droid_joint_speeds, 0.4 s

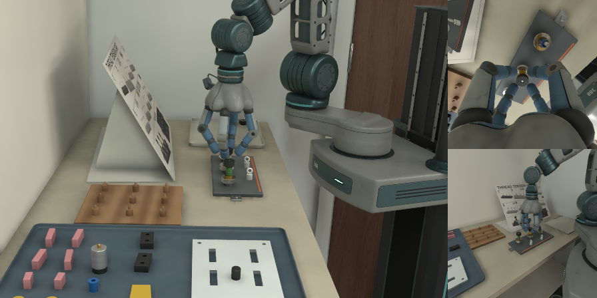R joints 58 -79 -2 131 0 51 -126, 400 -44 72, 0 0 -100, -84 54 0, 35, tips 0 -27 157, 26 0 157, 0 27 157, -27 0 158. Torso joints 550. Base. Camera 872 1170 504, -34 -89 -32, -94 34 4

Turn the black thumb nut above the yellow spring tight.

[0.02, -0.02, 0.01, -0.02, 0.00, 0.01, -1.55, 0.78, 0.000, 0.000, 0.000, 0.000, 0.000, 0.000, 0.000, 0.000, 0.000, 0.000, 0.000, 0.000, 0.000, 0.000, 0.000, 0.000]
